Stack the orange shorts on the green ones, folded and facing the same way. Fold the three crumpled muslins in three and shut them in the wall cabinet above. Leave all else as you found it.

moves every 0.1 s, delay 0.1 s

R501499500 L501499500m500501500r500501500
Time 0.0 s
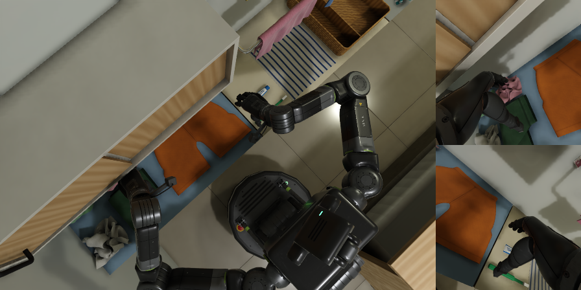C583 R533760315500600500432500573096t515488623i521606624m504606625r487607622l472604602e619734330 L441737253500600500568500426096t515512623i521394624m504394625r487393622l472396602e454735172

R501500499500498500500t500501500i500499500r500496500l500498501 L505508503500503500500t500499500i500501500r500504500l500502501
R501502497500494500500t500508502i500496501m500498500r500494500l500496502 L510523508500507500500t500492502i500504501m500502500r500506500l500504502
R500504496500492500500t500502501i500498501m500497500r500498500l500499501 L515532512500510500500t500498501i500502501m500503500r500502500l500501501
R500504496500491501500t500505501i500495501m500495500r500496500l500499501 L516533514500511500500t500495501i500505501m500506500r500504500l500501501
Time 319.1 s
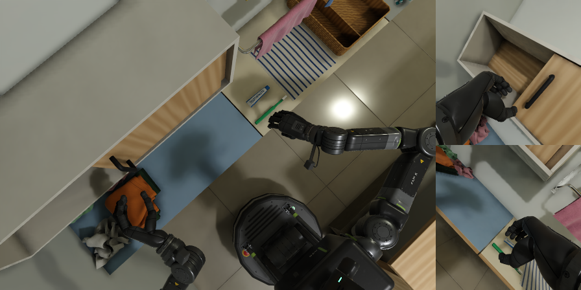C583 R559755298478597513417474549043t515518625i521575626m504576626r487577622l472579609e669724282 L449685241476517595595525520034t515478625i521429625m504429625r488428621l473426609e462736145

Le513529530
Le516528532
Le519527533
Le522524534
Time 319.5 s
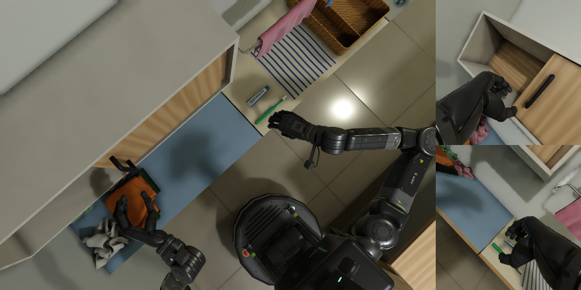C583 R559755299478597513417474549043t515518625i521575626m504576626r487577622l472579609e669724282 L449685241476518595595525519034t515478625i521429625m504429625r488428621l473426609e467748158

Le524522535
Le526519536
Le529516537
Le530512536
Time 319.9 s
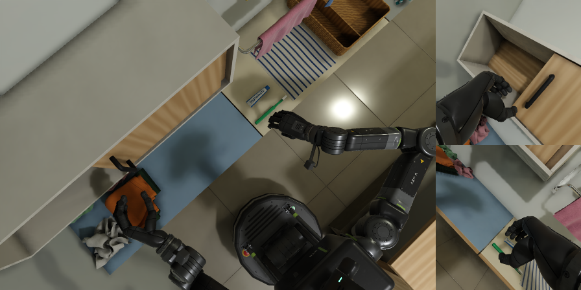C583 R559755299478597513417474549043t515518625i521575626m504576626r487577622l472579609e669724282 L449685241476517595595525519034t515478625i521429625m504429625r488428621l473426609e477758172

L500500499e521507524
Le509503510
hold
hold
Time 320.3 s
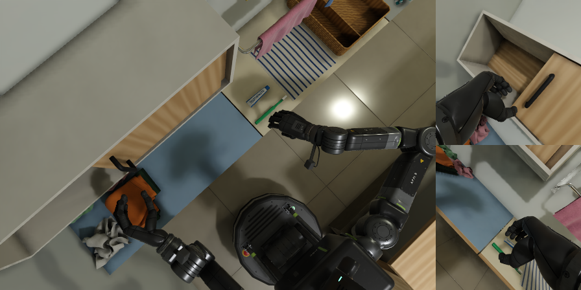C583 R559755299478597513417474549043t515518625i521575626m504576626r487577622l472579609e669724282 L449686241476518595595525520034t515478625i521429625m504429625r488428621l473426609e486761182

hold
L499503494496503503500e490501484
L497509490491506507500e483503473
L495512486489507509500e484505471
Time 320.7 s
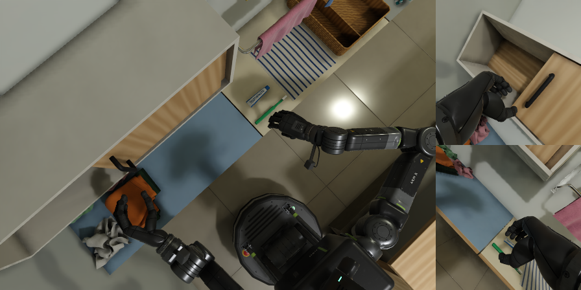C583 R559755299478597513417474549043t515518625i521575626m504576626r487577622l472579609e669724282 L449686241476518595595526519034t515478625i521429625m504429625r488428621l473426609e484761180

L495513487489507508500e488506473
L496512488490507508500
L495514487489507508500
L495515487489507509500
